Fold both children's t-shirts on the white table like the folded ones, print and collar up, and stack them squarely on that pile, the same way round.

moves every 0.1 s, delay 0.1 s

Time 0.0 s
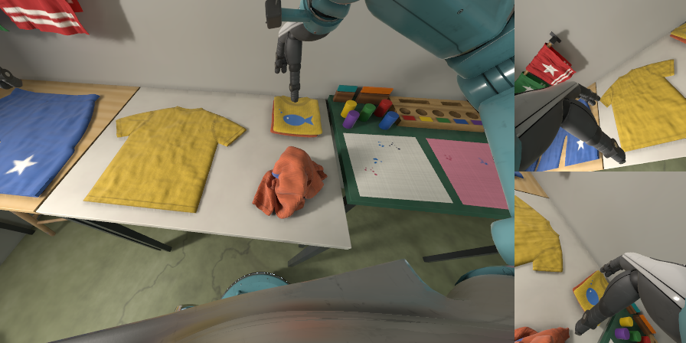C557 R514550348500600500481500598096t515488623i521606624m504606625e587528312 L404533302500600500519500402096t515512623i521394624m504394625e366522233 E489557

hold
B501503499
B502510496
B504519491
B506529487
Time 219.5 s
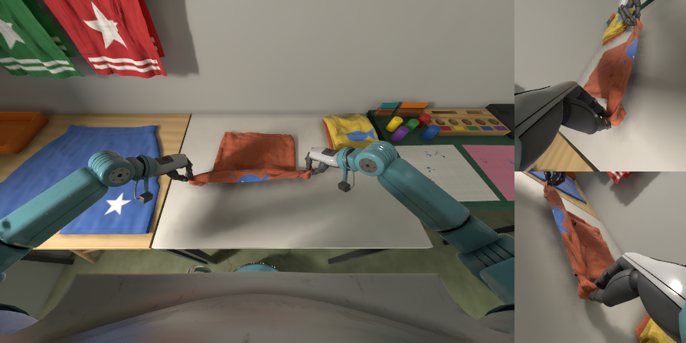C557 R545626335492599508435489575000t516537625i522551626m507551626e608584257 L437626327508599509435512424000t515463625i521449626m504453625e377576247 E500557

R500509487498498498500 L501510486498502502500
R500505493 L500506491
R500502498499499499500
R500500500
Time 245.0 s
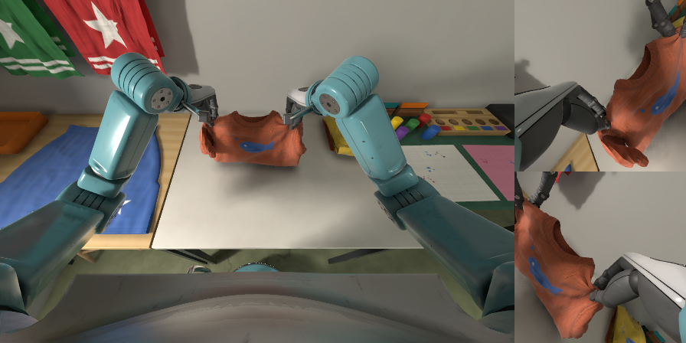C557 R521582347497599514479486597000t516536625i521550626m508551626e577583287 L465581349504599514473515405000t516462625i522449625m504452626e411582284 E500557

R500506495500495500500 L500505495500516500500
R500506495500495500500 L499506494500516500500
R500506494500495500500 L499507494500517500500
R500506494500494500500 L499507494500517500500
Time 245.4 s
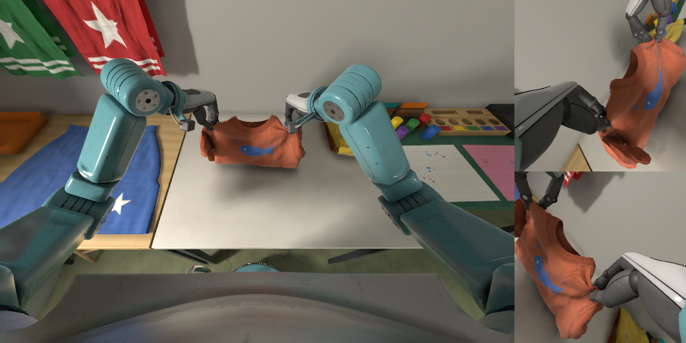C557 R521584344496599514472486595000t516536625i521550626m508551626e579584285 L465584346507599513453515413000t516462625i522449625m504452626e406583281 E500557

R501506494500494500500 L499506494500517500500
R501506495500495500500 L500506494499516500500
R500505495500495500500 L500506495499516500500
R500505495499495500500 L500505495500515500500
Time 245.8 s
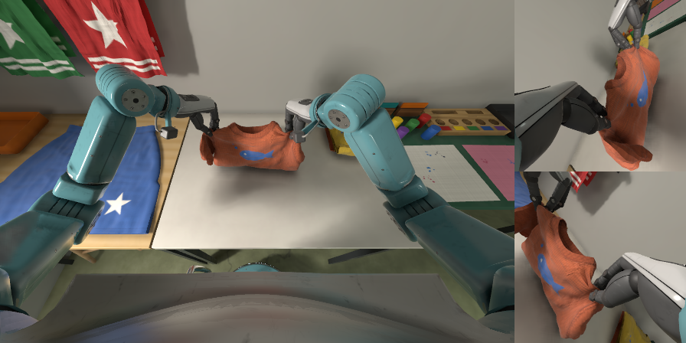C557 R521586342495599513465486592000t516536625i521550626m508551626e582586282 L465586344510599510433514428000t516462625i522449625m504453626e402582279 E500557

R500505495499496500500 L499505496500513500500
R500505496500496500500 L499505496500511501500
R501504497 L500504497500510500500
R501502498500498500500 L500502498500506500500
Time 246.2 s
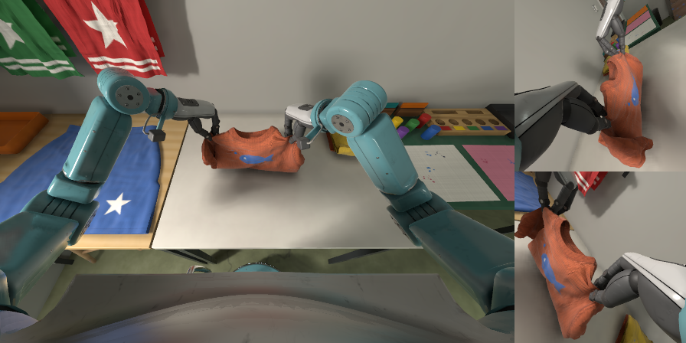C557 R521589340494599512459486590000t516536625i521550626m508551626e584587280 L465589342511599508419514442000t516462625i522449625m504453626e400581278 E500557

hold
hold
hold
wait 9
R497503497 L497503497500498500500
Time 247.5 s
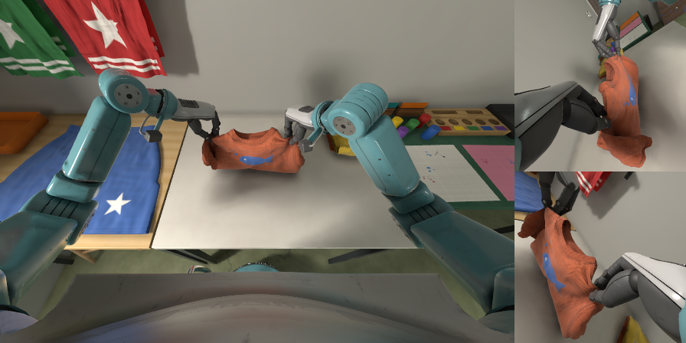C557 R521589339494599512457486589000t516536625i521550626m508551626e584587280 L465589341512599508417514447000t516462625i522449625m504453626e400581278 E500557

R493506494499499499500 L494506493499497501500
R491508491498498499500 L492508490499496501500
R491509491 L491509490499495501500
R490511490499498499500 L491510489499494502500
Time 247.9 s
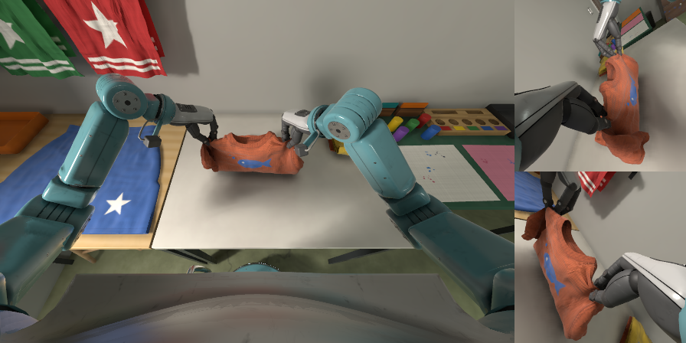C557 R519591337495599511456488589000t516536625i521550626m508551626e583588279 L463591338511599507419513443000t516462625i522449625m504453626e398582275 E500557

R490512488498497499500 L491512488498494502500
R491513487498497499500 L491513487498493502500
R491514487498497499500 L492514486498493502500
R491515486498497499500 L492515485499493502500
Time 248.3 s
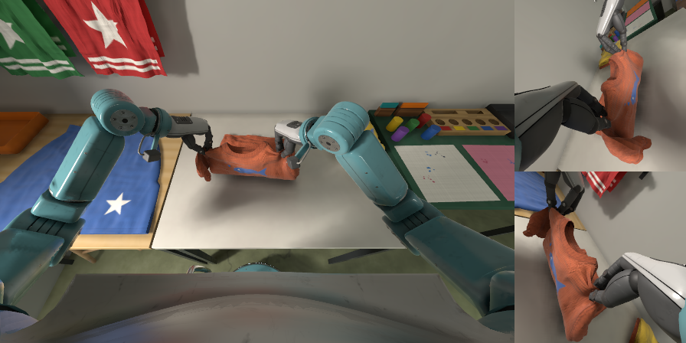C557 R515597332496600508453491588000t516536625i521550626m508551626e582590277 L459596333507600506424509435000t516462625i522449625m504453626e395584269 E500557

R492516485498497499500 L493516485499493502500
R493518484 L493518484499495501500
R494520483499498500500 L494519483499497500500
R495519483500498500500 L495519483500497500500
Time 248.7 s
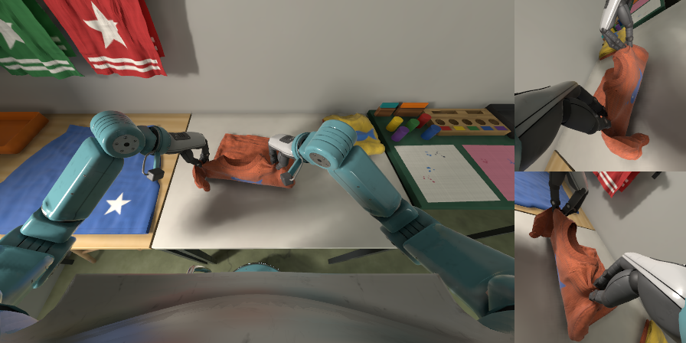C557 R511604326497600506449493586000t516536625i521550626m508551626e581593273 L455603327505600505431507428000t516462625i522449625m504453626e391586260 E500557

R497518484500498500500 L496519483500497500500
R502516486500498500500 L501516485
R507513487500498500500 L507513488500499500500
R515510489500498500500 L515510489
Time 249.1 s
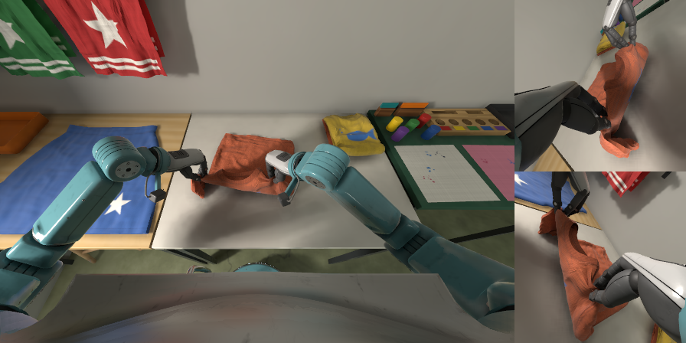C557 R510611319497600506447493584000t516536625i521550626m508551626e584596266 L454611320505600505433507426000t516462625i522449625m504453625e389588251 E500557

R521508490500498500500 L521508490
R523508491500498500500 L523507491
R521508490500498500500 L522507491
R519507490500498500500 L519507490
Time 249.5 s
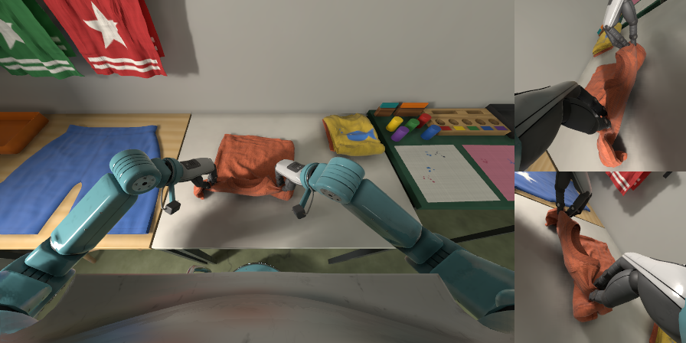C557 R518615314496600506444493583000t516536625i521550626m508551626e593595259 L462615315505600505434507425000t516462625i522449625m504453625e394593249 E500557

R517506491500498500500 L516507490
R515506492499498500500 L514506491
R514505492 L513505492
R512505492500499500500 L512505492
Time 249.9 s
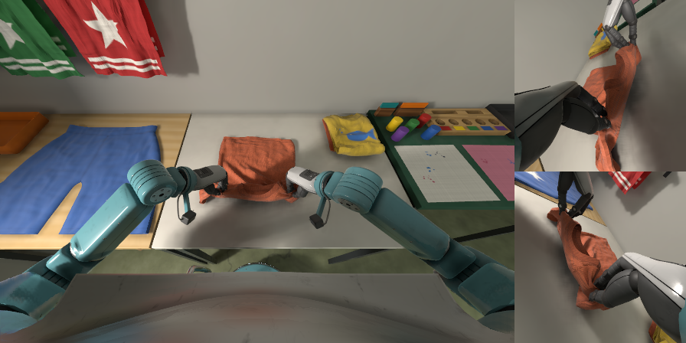C557 R525618310496600506442493581000t516536625i521550626m508551626e602592252 L469618311505600505434507425000t516462625i522449625m504453625e399596248 E500557

R510504493 L510504493
R506502496500499500500 L506502495
hold
R500500500 L500500500
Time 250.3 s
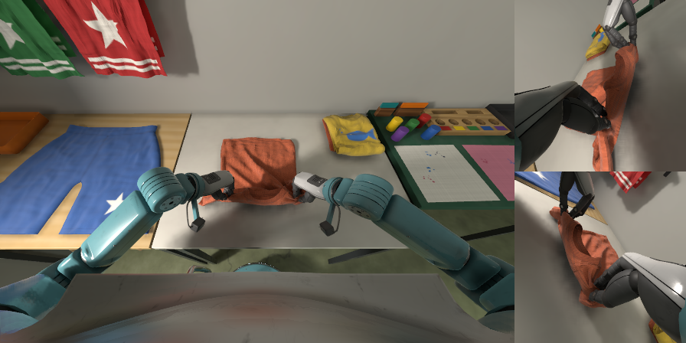C557 R530620308496600506441493581000t516536625i521550626m508551626e606589248 L474620309505600505434507425000t516462625i522449625m504453625e402598247 E500557

hold
hold
R500502497501500501500 L498502498501500499500
R499504494503499502500 L497504495503500498500
R499505491504498503500 L496505492504500497500
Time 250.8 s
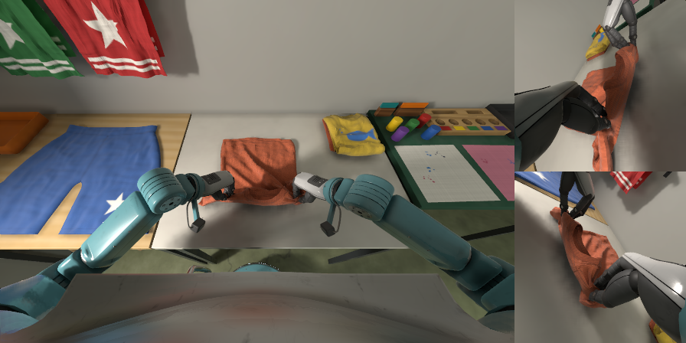C557 R530620307495600506441493580000t516536625i521550626m508551626e607589247 L474620308505600505434507425000t516462625i522449625m504453625e401598246 E500557

R498506490505498503500 L496506491504500496500
R498507489505498504500 L496507490505500496500
R498507488505497505500 L496508488506500495500
R498508487506497505500 L496508487506500495500
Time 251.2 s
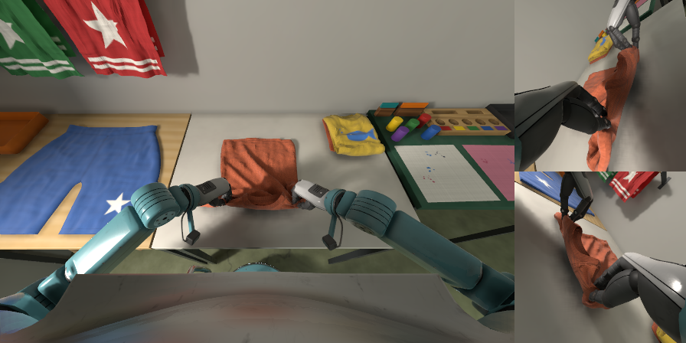C557 R529623303490599512439484578000t516536625i521550626m508551626e609588240 L472622305510599512435516426000t516462625i522449625m504453625e397597237 E500557

R498508487507497504500 L496508486506501495500
R499509487506497504500 L496508486506501495500
R499509487505497505500 L495509486505502495500
R498509487505497505500 L496509486505502495500
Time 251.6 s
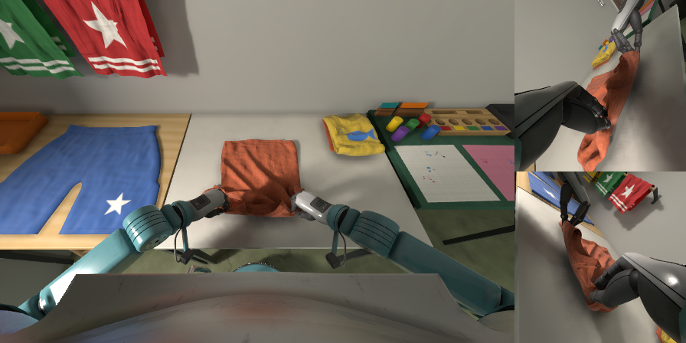C557 R528626298483596521437473573000t516536625i521550626m508551626e612586231 L471626299518596520436527429000t516462625i522449625m504453625e392593225 E500557

R498509488505496505500 L496509486505502495500
R499508489505496504500 L497509486504502496500
R499507490504497504500 L498508488504502496500
R499506491504498504500 L498507490504501497500
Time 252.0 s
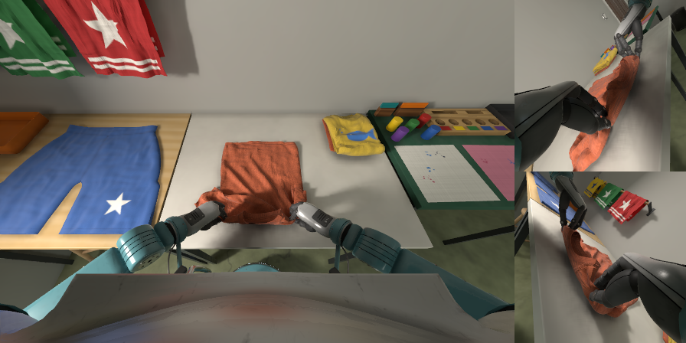C557 R527629293475593527436463567000t516536625i521550626m508551626e614583224 L470629293525593526436537433000t516462625i522449625m504453625e388588217 E500557

R499506492503498503500 L498506491503501498500
L499503494502501498500
R500501499
hold
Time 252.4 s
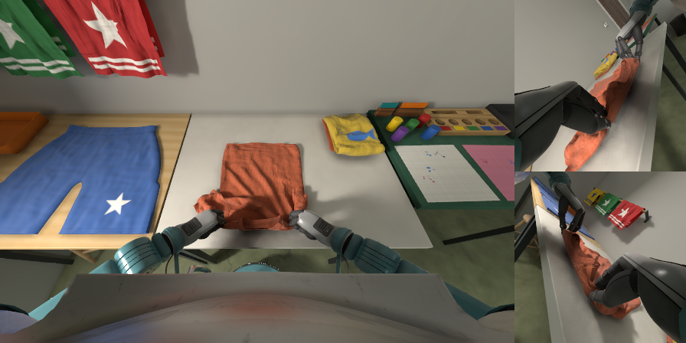C557 R526632290470591530436458564000t516536625i521550626m508551626e613582220 L469631290530591530436542436000t516462625i522449625m504453625e387585213 E500557

hold
hold
hold
R500499500 L499498498499500501500
R499498501 L498496496499501501500
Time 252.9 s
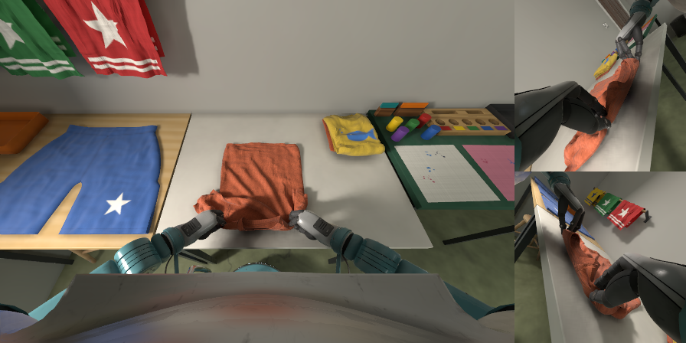C557 R526632290470591530436458564000t516536625i521550626m508551626e613582219 L469631290530591530436542436000t516462625i522449625m504453625e386585213 E500557

R499497501 L498495495
R499497501500499499500 L498495494499502501500
R499498501 L497496493
R498499501499500499500 L497498493499502501500
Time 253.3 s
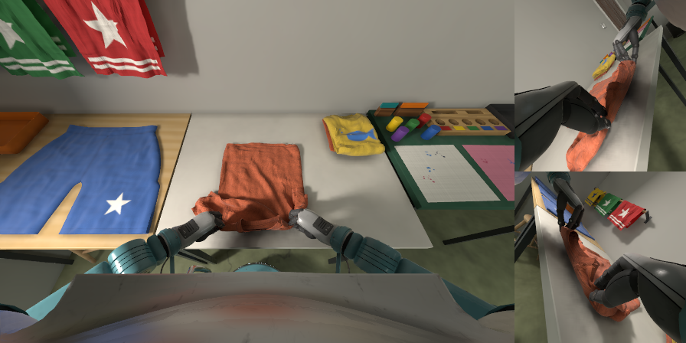C557 R525630290471591529435459564000t516536625i521550626m508551626e614582220 L468629287529591528434540437000t516461625i522449626m504453625e385583213 E500557

R498500501 L497500492499502501500
R498500501499500499500 L498501492499501501500
R498501501499500499500 L498502492499501501500
R499502501499500499500 L498503493499501501500
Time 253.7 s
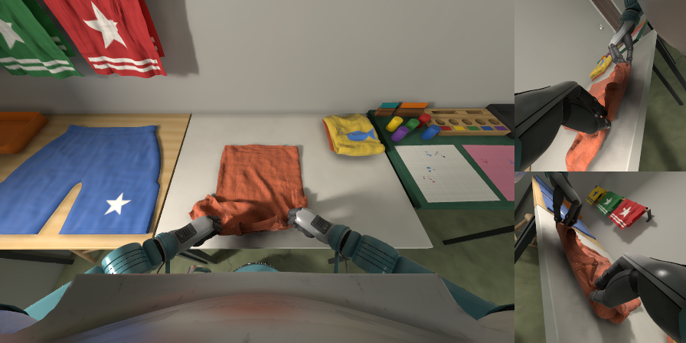C557 R525630291472592528435460564000t516536625i521550626m508551626e613583222 L467630284528592526433539437000t516461625i522449626m504453625e383581212 E500557

R499502501499500499500 L499503494
R499502501499500499500 L499503494499500501500
L499502496
hold
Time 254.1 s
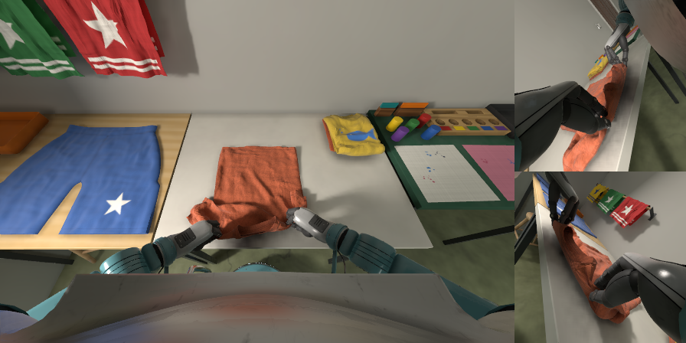C557 R524631291473593527434462565000t516536625i521550626m508551626e612584223 L467631281527593525432537437000t516461625i522449626m504453625e382579210 E500557

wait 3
Rt503531485i497480490m497489494 Lt503468485i497518491m501508495
Rt501513494i499500499m497501497 Lt501488494i499502498m500494499
Rt500491500i500515501m497517500 Lt499511499i499484500m499478500
Rt499482500i499523500m498522500 Lt498520500i500479500m499476500
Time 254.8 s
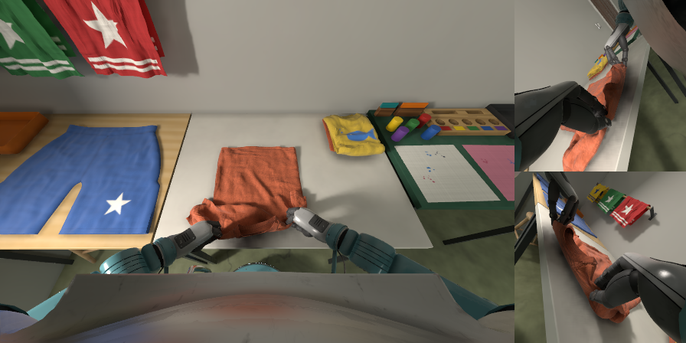C557 R524631291473593527434462565000t515537624i521552626m506553625e612584223 L467631281527593525432537437000t518460624i522446626m506449625e382579210 E500557

Rt500478501i499523499m498521500 L500500500t498525501i499478499m498479500
Rt500487500i500514499m499511500 Lt499515500i499488499
Rt500496500i500504500 Lt500505500i499496500m499496500
hold
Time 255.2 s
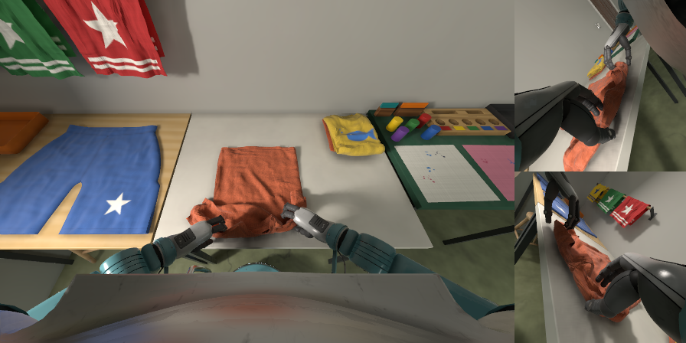C557 R524631291473593527434462565042t515519624i521575625m504575625e612584223 L467631281527593525432537437042t515482624i521425625m504426625e382579210 E500557

Ri500499500 Lt500499500
Rm500499500 Li500501500
hold
R501500499 L499500499
